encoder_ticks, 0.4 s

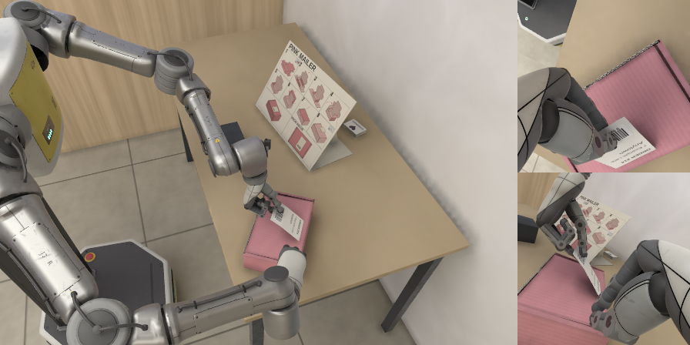R joints 31 58 -30 73 126 -59 -63, 650 -365 944, 4 48 -88, 55 72 42, 0, tips 17 40 133, 20 53 135, 7 47 74, -11 45 65. L joints 76 1 -80 65 69 -69 -123, 677 -204 946, 65 -35 -67, 64 -22 74, 0, tips 18 -45 134, 18 -57 135, 7 -49 68, -11 -47 60. Torso joints 841. Base. Camera 483 -850 1884, 14 64 -75, 98 -21 0
2403,2708,1711,2881,3482,1381,1332,0,17,40,133,20,53,135,7,47,74,-11,45,65,2917,2065,1134,2786,2837,1259,645,0,18,-45,134,18,-57,135,7,-49,68,-11,-47,60,841,0,0,2048

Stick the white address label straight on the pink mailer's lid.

2441,2657,1684,2872,3438,1414,1365,0,18,44,132,20,56,135,7,47,75,-11,45,65,2893,2076,1119,2814,2814,1269,660,0,18,-56,130,20,-48,132,7,-48,68,-11,-47,60,841,0,0,2048
